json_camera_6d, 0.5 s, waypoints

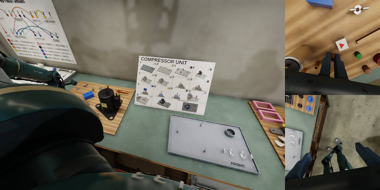R 471 232 149, 0 75 66, 26 64 -73, 110. L -448 69 717, 1 75 66, 53 55 -64, 10. Base. Head 41 41. Camera 553, 0 -75 -66
{"right": {"position": [0.471, 0.232, 0.149], "rotation": [0.966, -0.165, 0.196, 0.257, 0.636, -0.728], "gripper": 0.110}, "left": {"position": [-0.448, 0.069, 0.717], "rotation": [0.845, -0.355, 0.399, 0.534, 0.554, -0.639], "gripper": 0.010}, "base": [0.000, 0.000, 0.000], "head": [0.707, 0.720]}

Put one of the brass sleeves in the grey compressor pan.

{"right": {"position": [0.471, 0.232, 0.149], "rotation": [0.967, -0.165, 0.196, 0.257, 0.636, -0.728], "gripper": 0.110}, "left": {"position": [-0.430, 0.024, 0.686], "rotation": [0.845, -0.363, 0.392, 0.534, 0.561, -0.632], "gripper": 0.000}, "base": [0.000, 0.000, 0.000], "head": [0.706, 0.720]}
